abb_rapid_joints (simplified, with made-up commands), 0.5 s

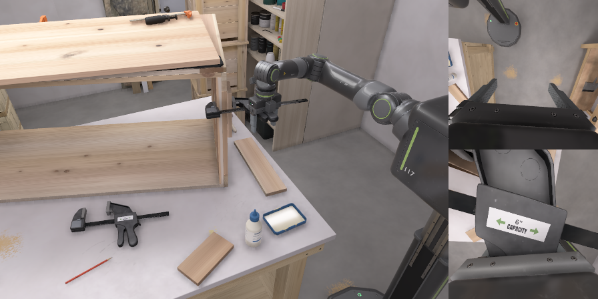R joints 15 89 108 -85 103 105, 401 -491 1293, 1 3 -100, -99 -13 -2, 76. L joints 12 147 130 145 -69 25, 311 320 1420, 0 0 -100, 0 100 0, 110. Torso joints 928. Camera 928 413 1998, -30 -73 -62, -92 39 -2
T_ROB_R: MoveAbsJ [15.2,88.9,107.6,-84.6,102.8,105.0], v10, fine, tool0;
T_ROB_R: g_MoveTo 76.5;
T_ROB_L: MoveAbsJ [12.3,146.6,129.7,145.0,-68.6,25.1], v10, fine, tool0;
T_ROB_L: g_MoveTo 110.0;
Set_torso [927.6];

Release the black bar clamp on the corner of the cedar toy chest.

T_ROB_R: MoveAbsJ [15.6,85.1,107.8,-87.8,104.3,105.5], v40, fine, tool0;
T_ROB_R: g_MoveTo 66.6;
T_ROB_L: MoveAbsJ [12.6,146.3,129.8,144.8,-68.7,25.3], v10, fine, tool0;
